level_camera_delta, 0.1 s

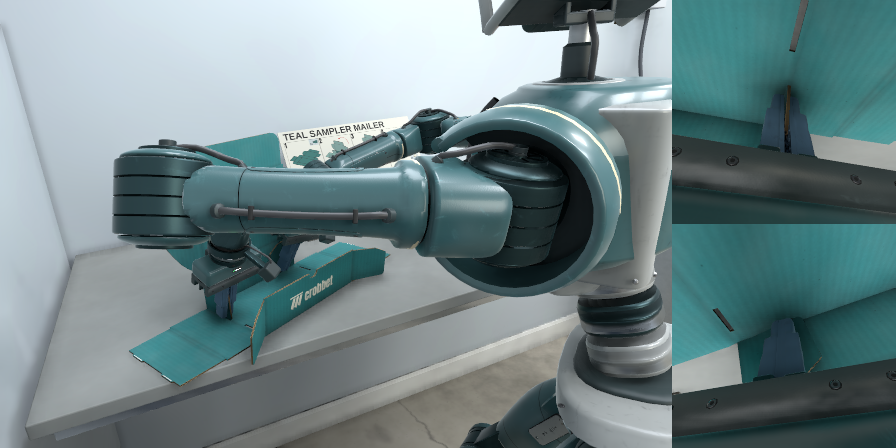R -139 391 887, -44 89 11, -59 -19 -78, 0. L -228 399 721, -24 94 22, -66 1 -75, 2. Base. Camera 421, -2 33 94, 100 7 0

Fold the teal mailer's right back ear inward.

R509460501496499496501 L501519498499500497498
